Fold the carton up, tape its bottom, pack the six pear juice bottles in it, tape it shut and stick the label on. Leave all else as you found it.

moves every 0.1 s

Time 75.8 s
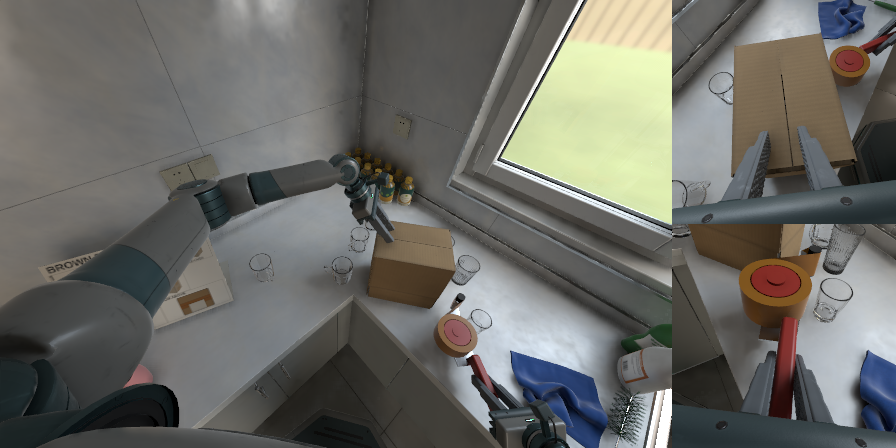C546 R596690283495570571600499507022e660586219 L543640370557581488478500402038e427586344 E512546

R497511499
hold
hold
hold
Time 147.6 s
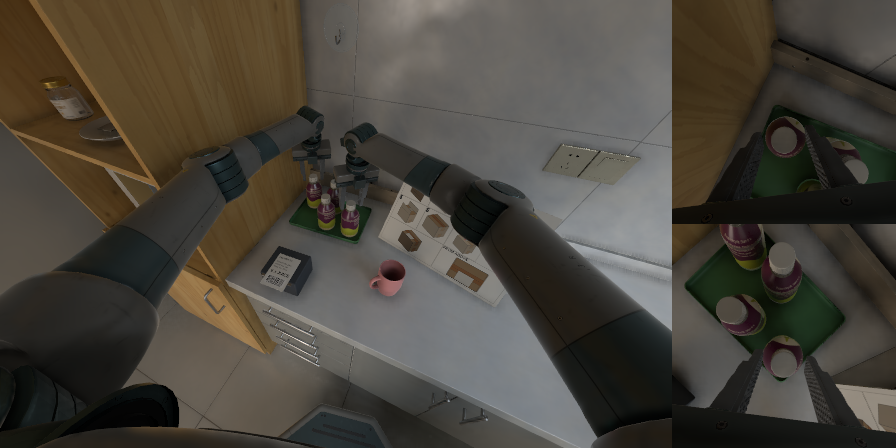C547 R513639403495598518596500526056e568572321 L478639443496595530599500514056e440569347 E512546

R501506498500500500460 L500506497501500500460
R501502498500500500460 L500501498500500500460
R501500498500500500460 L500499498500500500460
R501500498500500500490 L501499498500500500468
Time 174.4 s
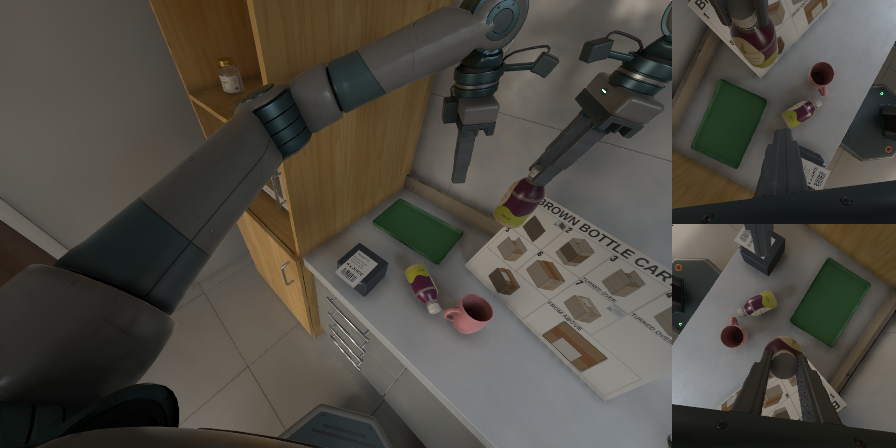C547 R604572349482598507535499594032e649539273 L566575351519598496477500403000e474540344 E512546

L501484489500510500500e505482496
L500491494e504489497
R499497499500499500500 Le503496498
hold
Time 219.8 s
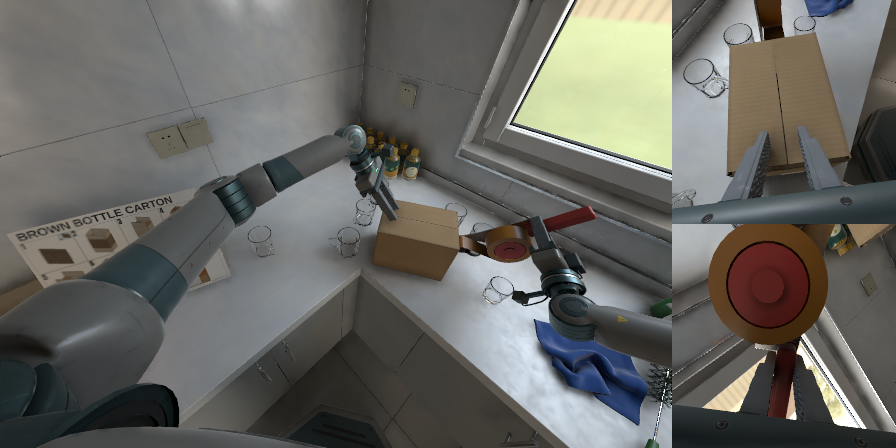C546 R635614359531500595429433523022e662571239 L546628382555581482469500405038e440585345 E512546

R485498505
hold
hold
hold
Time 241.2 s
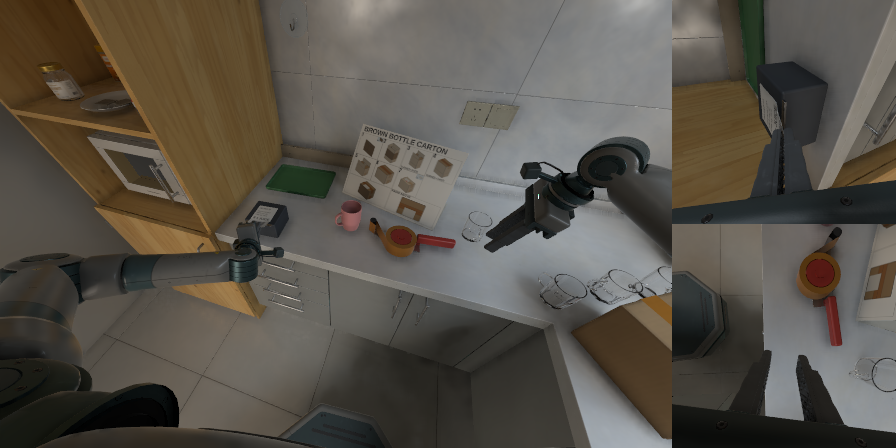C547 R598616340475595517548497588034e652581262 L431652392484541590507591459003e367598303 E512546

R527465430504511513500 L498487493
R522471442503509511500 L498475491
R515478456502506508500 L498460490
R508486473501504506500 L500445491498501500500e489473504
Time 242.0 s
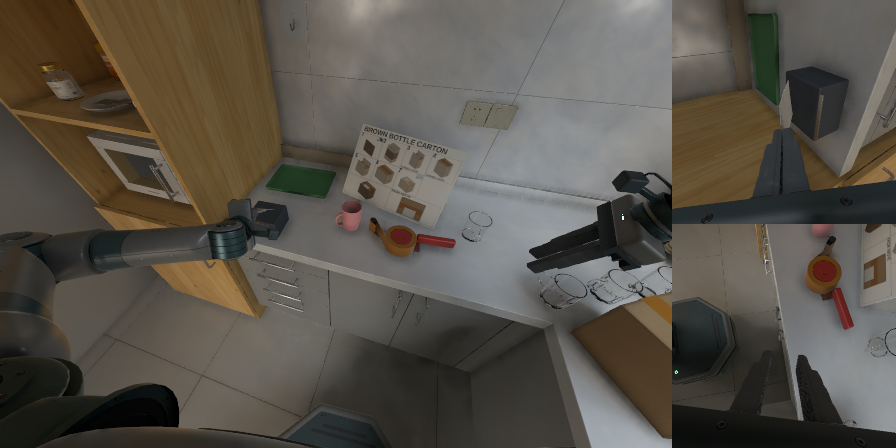C547 R606606321466591524557500582032e663572232 L437629387490551585498585448000e362586306 E512546

L556488478474529512500
L562492477473534511500
L565493476474537509500
L567493475476539506500
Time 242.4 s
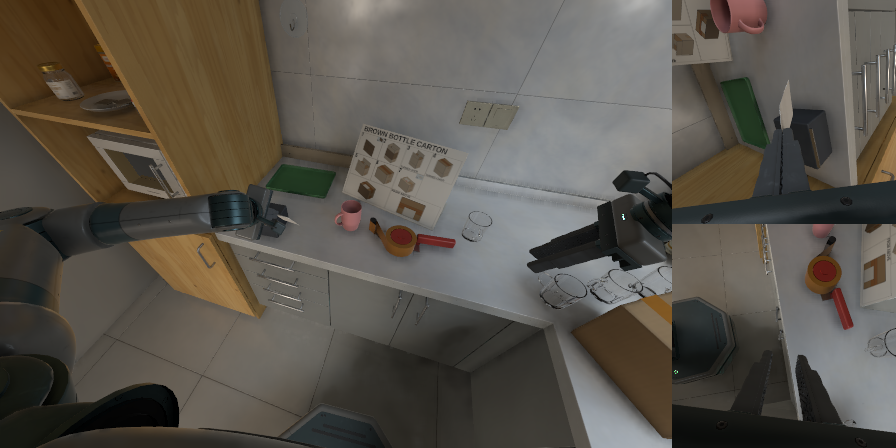C547 R606606321466591524557500582032e663572232 L455627380509573568467567433000e366579313 E512546

L568493473478540503500e518477526
L569491472480541499500
L570490472482542495500
L571488472485542491500
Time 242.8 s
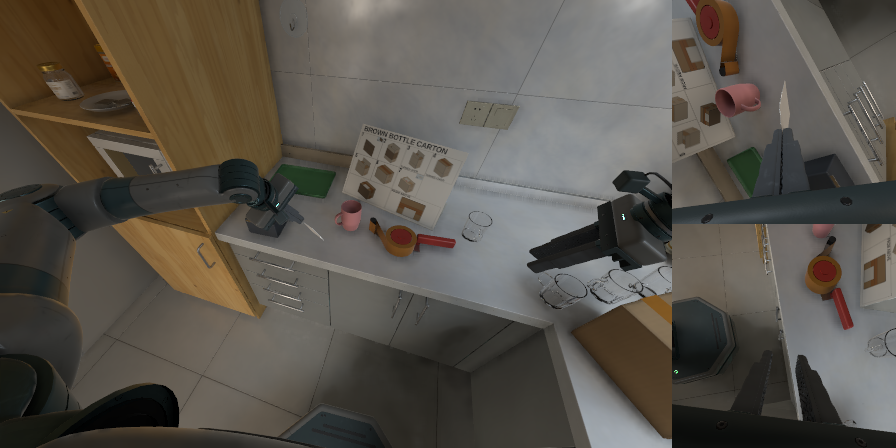C547 R606606321466591524557500582032e663572232 L476625372533585542439553441000e371572321 E512546

L572487472487541488500
L573485472490540484500
L575484472493539480500
L576483473496537476500
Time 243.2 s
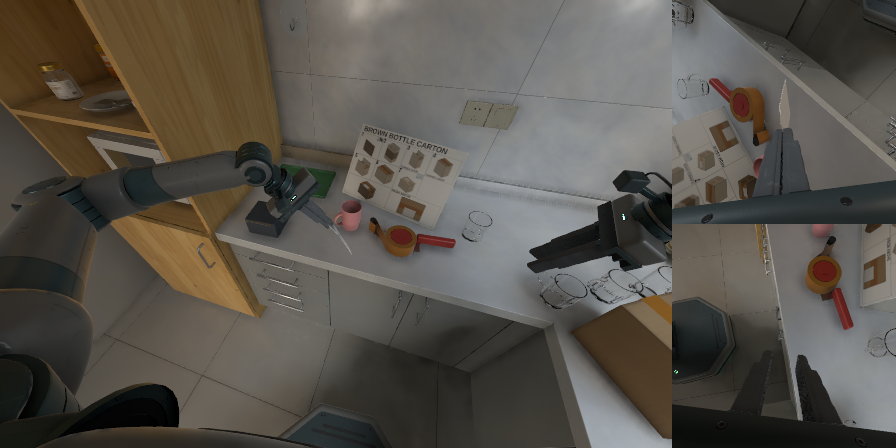C547 R606606321466591524557500582032e663572232 L499621363557581513427558464000e378572327 E512546

L577482473499535473500
L578481473502531469500
L580479473504528466500e539546508
L582478472506523464500
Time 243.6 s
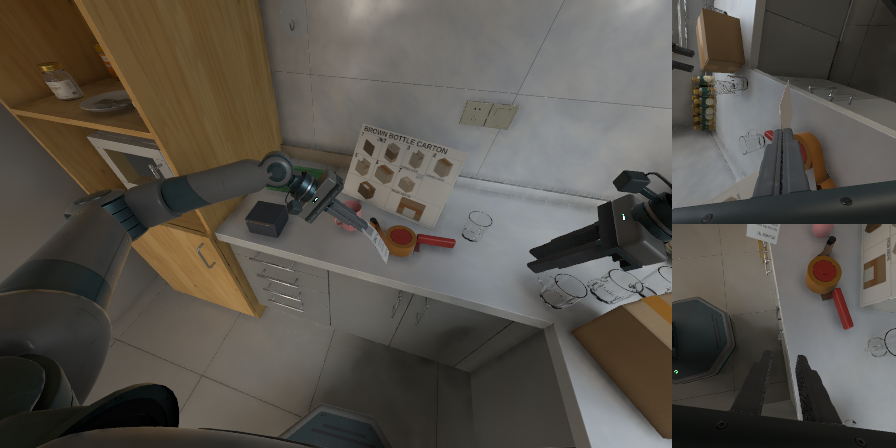C547 R606606321466591524557500582032e663572232 L523615355580559489440579488000e388582330 E512546

L583477473508518462500
L583477474510512462500
L578478476510507464500e557570487
R499499499 L564481481509503470500e550559485
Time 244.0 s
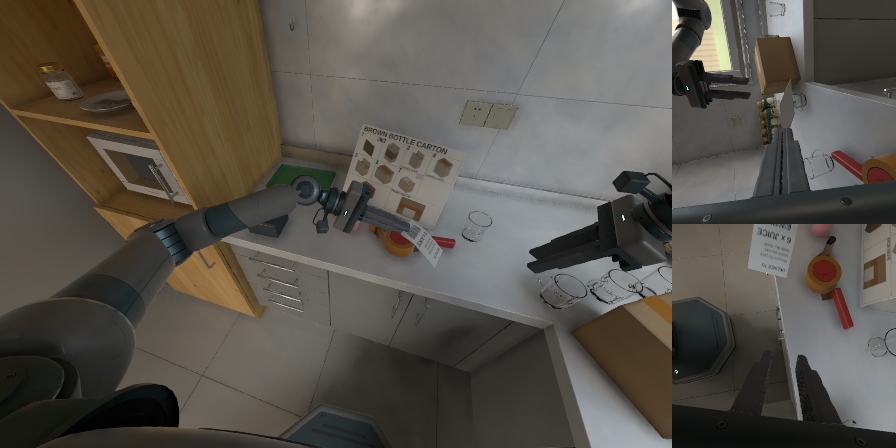C547 R605606321466591524557500582032e663572231 L548609347594527480473596503000e404602329 E512546

L547485486507500478500
L527491492
L513495495502499493500
hold
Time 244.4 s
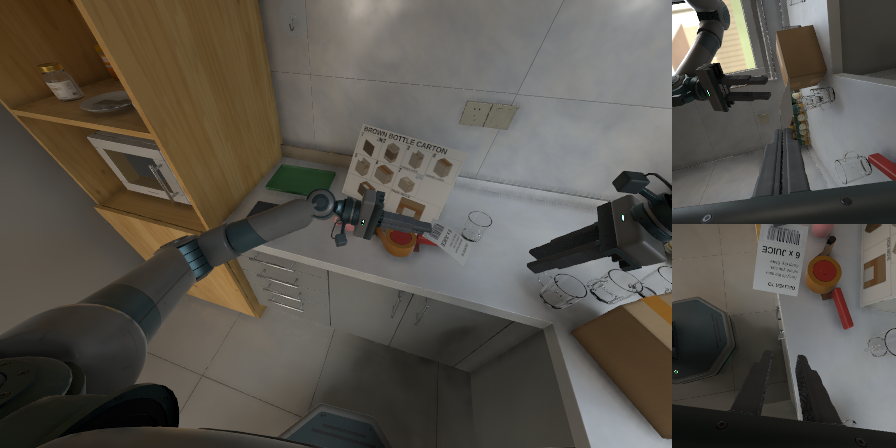C547 R605606321466591524557500582032e663572232 L557606344597513482488599508000e413612326 E512546

hold
hold
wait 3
R498499499 L497499499
hold
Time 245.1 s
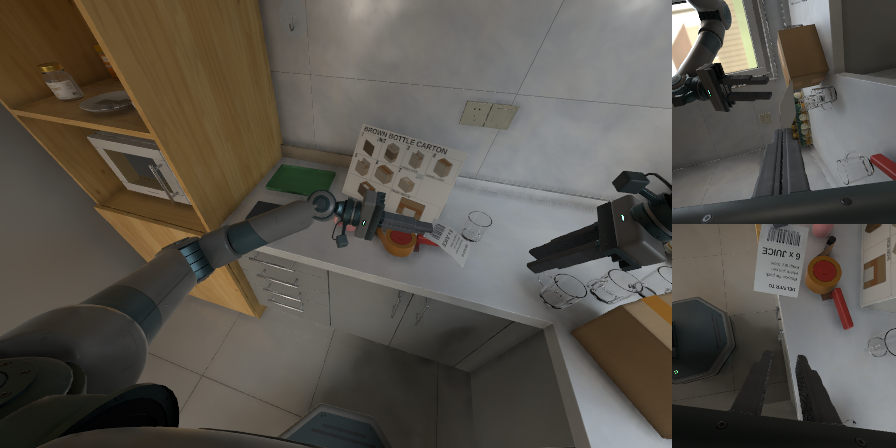C547 R605606321466591524557500582032e663572232 L558606344598513482489599508000e414613326 E512546

hold
hold
hold
hold
B503500494
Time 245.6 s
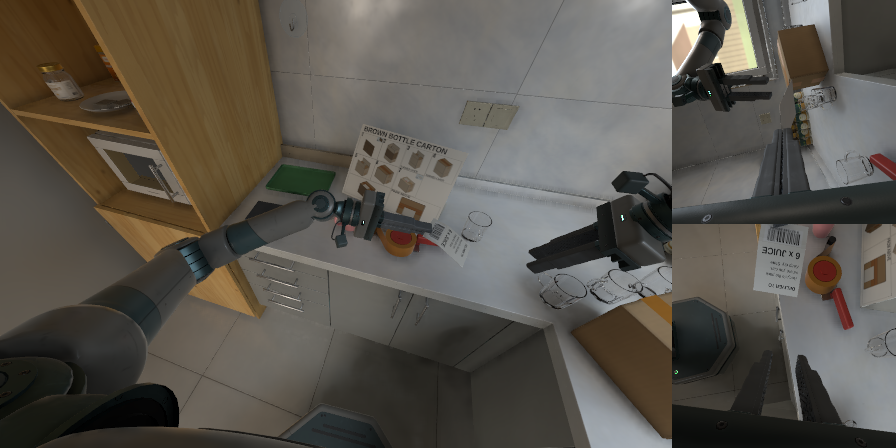C547 R605606321466591524557500582032e663572232 L557606344597513482489599508000e413613326 E512546

B508499484
B514497472
B519496460
R501500501 B524495449
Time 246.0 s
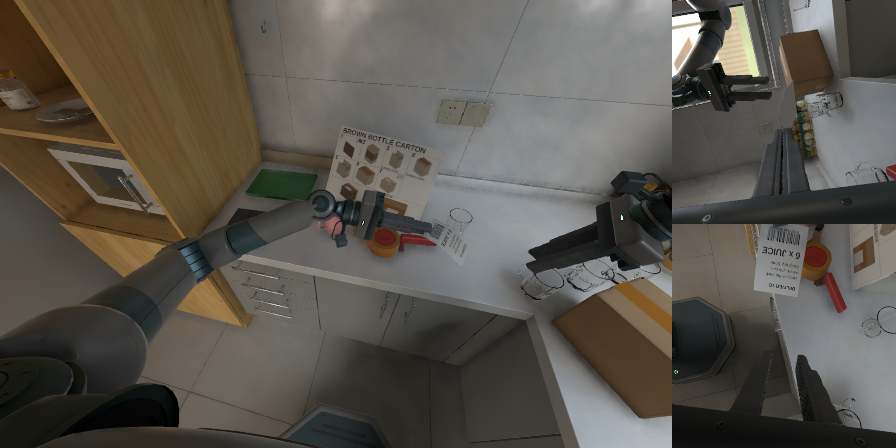C547 R605606321466591524557500582032e662572234 L558606344598513482489599508000e411613323 E512546

B528494440
B532493433
B535493427
B537492422
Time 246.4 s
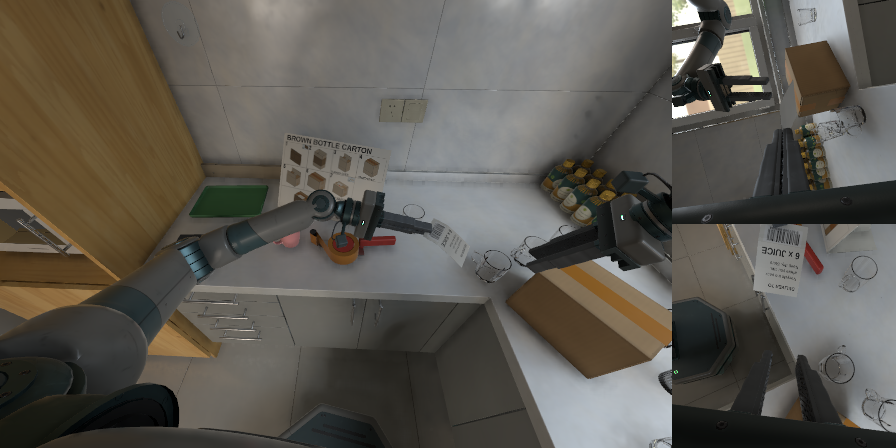C547 R605606321466591524557500582032e662572235 L557606344597513482489599508000e410613322 E512546

B538491419
B538491418
L500499498 B537491420
B536492423
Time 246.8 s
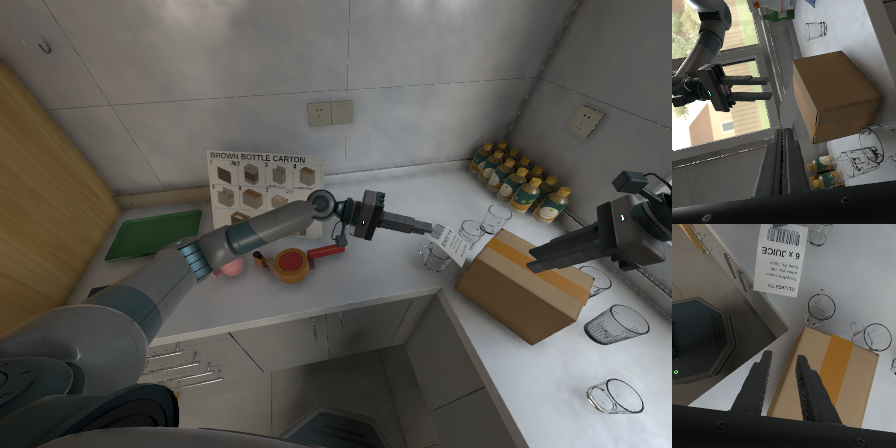C547 R605606321466591524557500582032e662572234 L557606344597513482489599508000e410613321 E512546

B534493428
B531494435
R498499499500500500500 B527494444
B522495453
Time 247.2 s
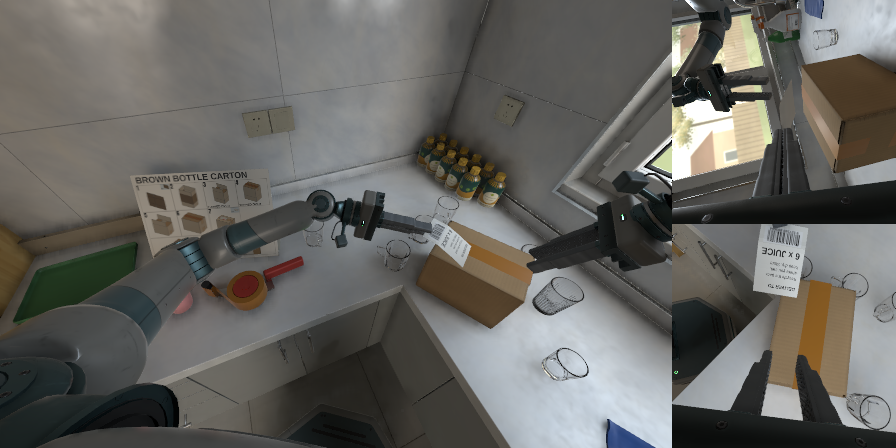C547 R605606321465591524557500582032e662572233 L557606344597513482488599508000e411613323 E512546

B517497464
R498498498 B511498475
B506499487
hold
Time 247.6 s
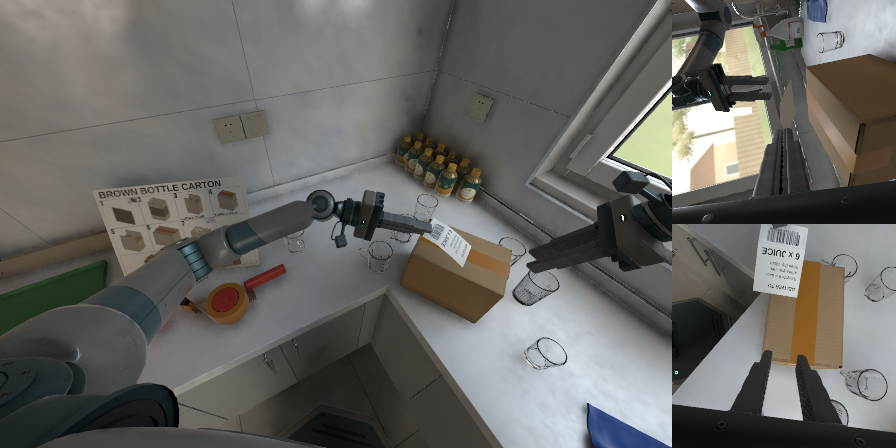C547 R605606321465591524557500582032e663572231 L557606344597513482488599508000e413613325 E512546

hold
hold
hold
R497502502 L509504499
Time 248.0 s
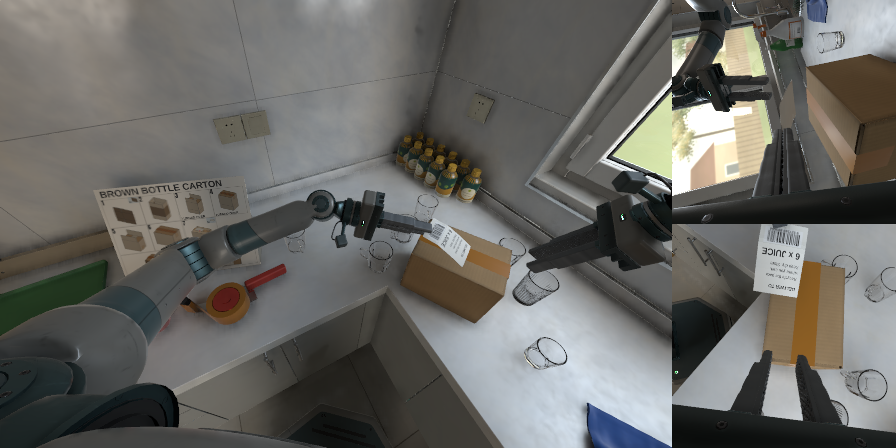C547 R605606321465591524557500582032e663572232 L557606344597513482489599508000e414613326 E512546

R493504504 L518511497500499500500
R487508507500499500500 L531521496500498500500
R482512511 L538530495500497500500
R478515513 L533533495e531518493
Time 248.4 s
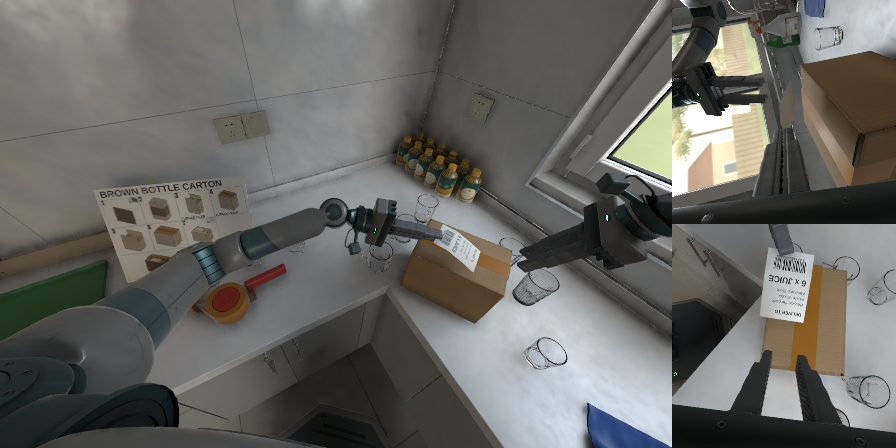C547 R602609323465591523557501582032e662574235 L567613343598513483488599507000e420616325 E512546

R477516515501499500500 L522532496e523517491
R476516515501499500500 L510530498e513516489
R477516514 L503527499e508515488
R480513511 L500522498
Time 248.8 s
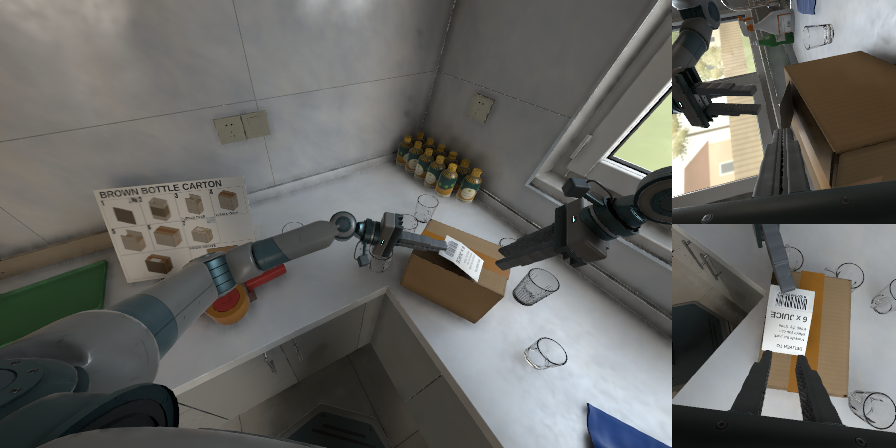C547 R595615328465591524556500583032e659579242 L571622343598513484488599507000e426622322 E512546

R486509508500499500500 L499516499
R491505504 L499509499
R496502502
hold
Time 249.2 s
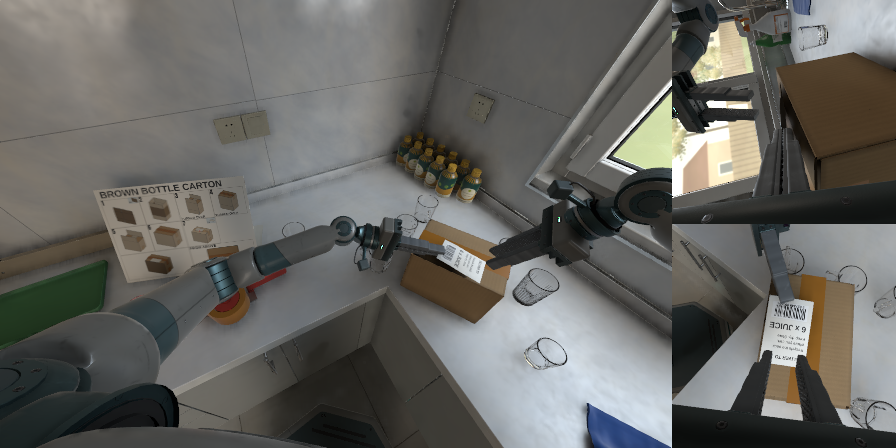C547 R592617330464591523555500583032e658582245 L571626343598513484488599507000e426624320 E512546

hold
hold
R491510504
R484521509
R481531510
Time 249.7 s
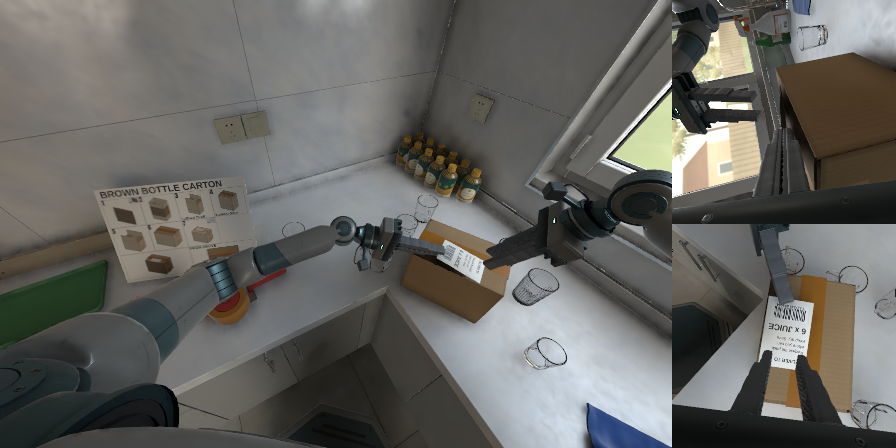C547 R591619331464591523555500583032e657583246 L571626343598513484488599507000e426624320 E512546

R483534509
R488529505
R494521502
hold
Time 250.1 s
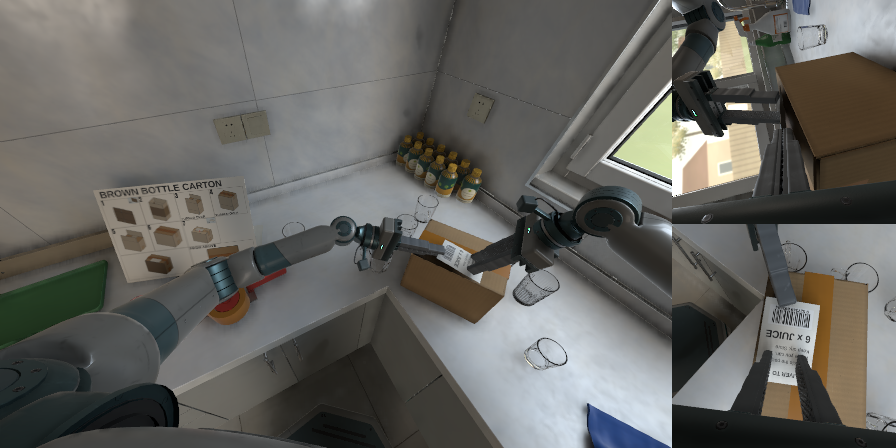C547 R587629333464591523555501583032e654589248 L571626343598513484488599507000e426624320 E512546

L499499499500500500514
L499499499500500500510
R498504500
hold
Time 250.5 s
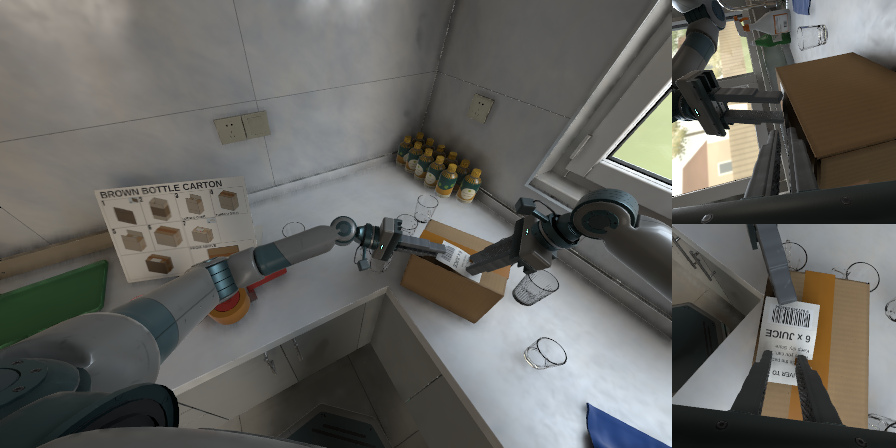C547 R587629334464590523555500584032e654589248 L571626343598513484488599507011e427624320 E512546

L499499500
L495499502
L491499505
L483499510
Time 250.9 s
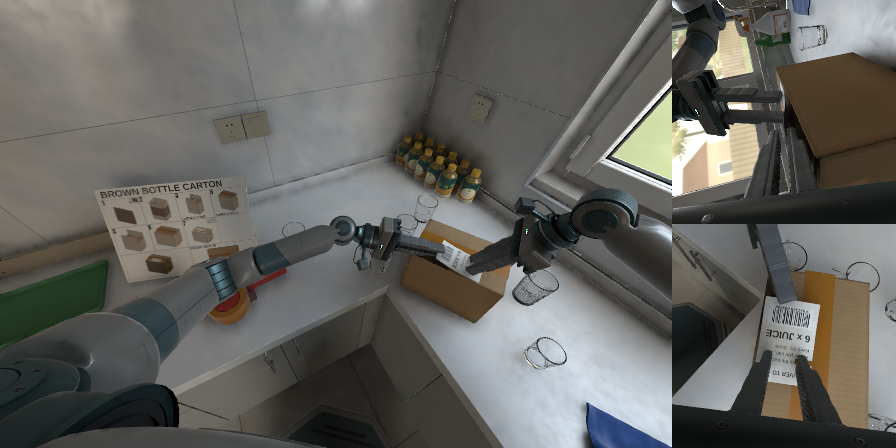C547 R587629334464590523555500584032e654589249 L570626343598513484488599507011e426624320 E512546

L476496514500500500526
L463483518e474491502
L451467519500500499540e462482506
L437460524500500501532e450474508
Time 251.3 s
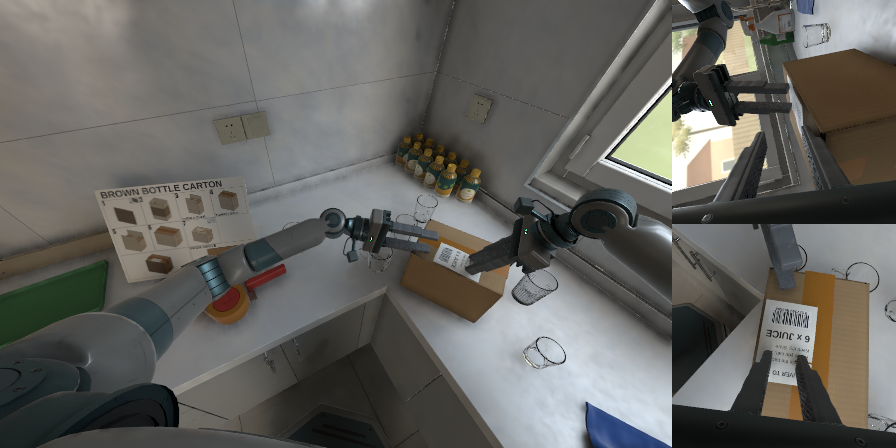C546 R586629335464590524555500584032e654589249 L562621348598512484489599507052e420623321 E512546

R499503500 L433451523501500501526e447469508
R497499500 L444451518e457470508
R494495502 L460461511e470477505
R486491508 L476475506e483486503
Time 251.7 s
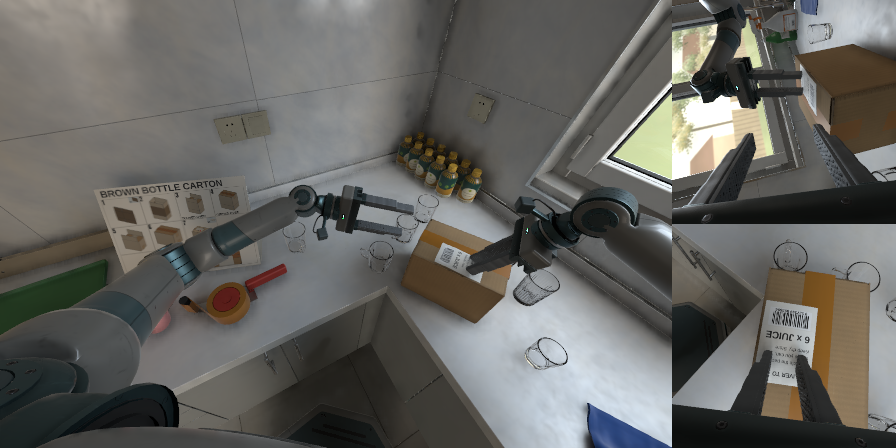C547 R587629334465591523555501584032e654589249 L545607354598513485488599508078e406613322 E512546

R479489513 Le493494501
R477496513
R480504511
R487510507
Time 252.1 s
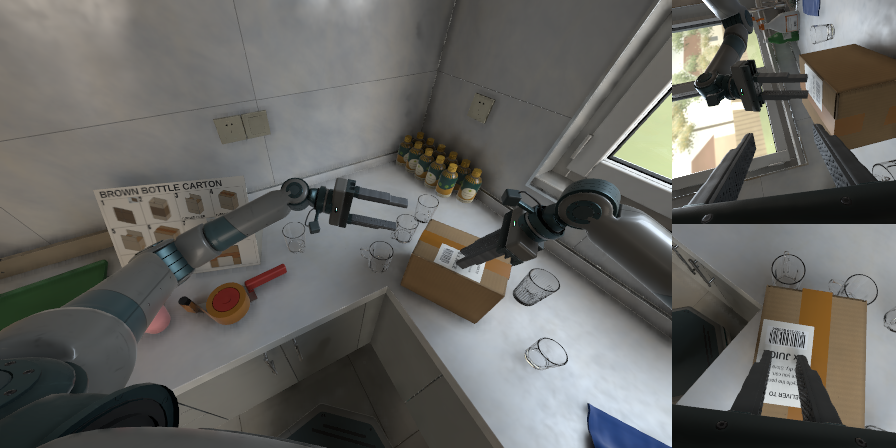C547 R581627338465591523555500584032e651591255 L541604355598513485488599508078e403612322 E512546

R492510503
hold
hold
R498505500
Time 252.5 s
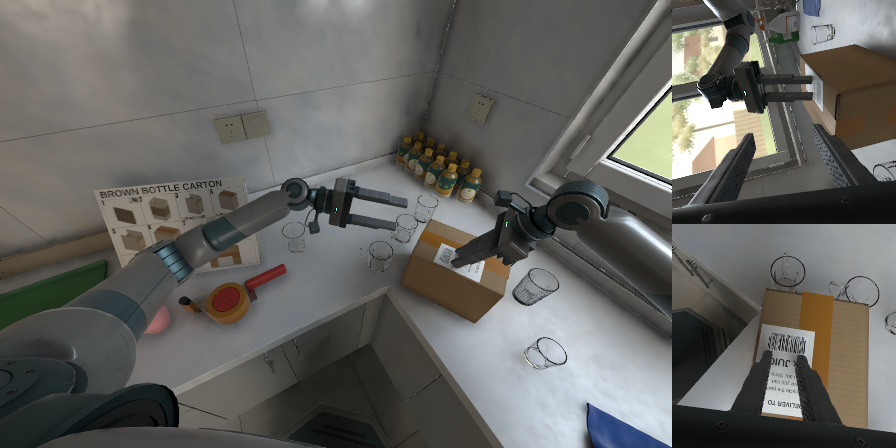C547 R579629339464591523555500583032e650592257 L541605355598513484488599508078e403612323 E512546

R498504500
R496500501
R494496502
R485492508
R478489513
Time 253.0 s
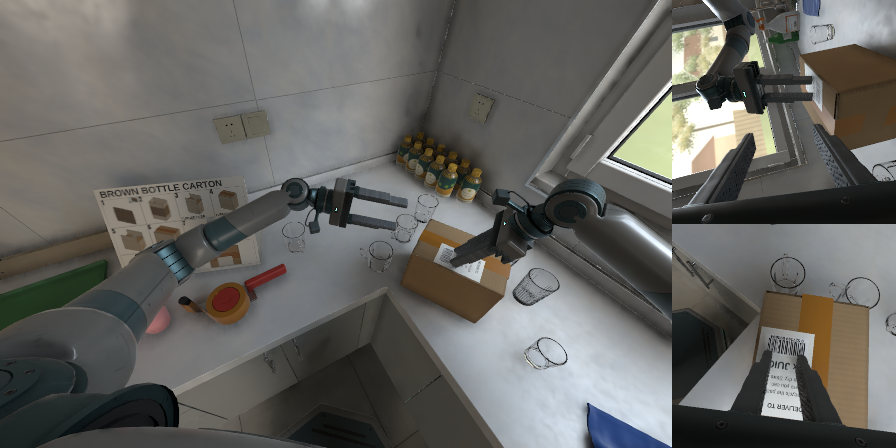C547 R578628340464591523555501583032e649592258 L541605355598513484488599508078e403612322 E512546

R477495513
R480503511
R487509507
R493509504
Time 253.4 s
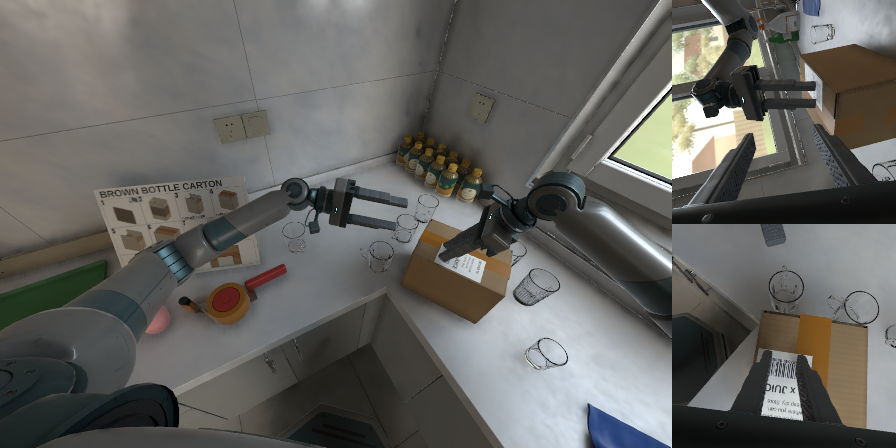C547 R572628344465591523555500584032e645594264 L541604355598513484488599508078e403612322 E512546

R497507501
hold
hold
R498503499
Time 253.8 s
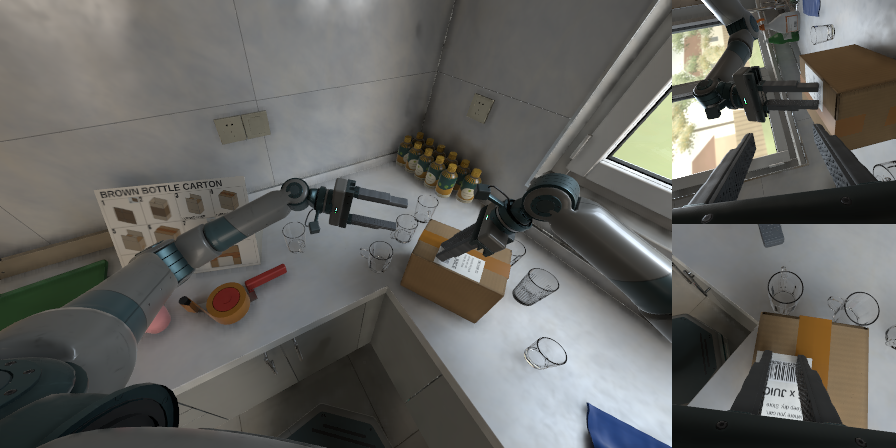C547 R572629345464591523555500583032e645594265 L541605355598513484488599508078e403612323 E512546

R498494499
R501482498500500500510
R513470490
R530460479501500500517 L499498498
